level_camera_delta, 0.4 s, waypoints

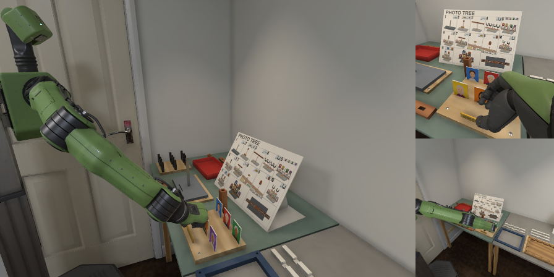R -73 469 628, -22 86 46, 92 3 40, 21, tips 15 29 124, 24 65 126, 6 64 125, -10 40 66. Base. Camera 558, -1 28 96, 100 3 0

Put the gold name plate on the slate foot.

R500548495475507486500t500500500r500500500 B500500500
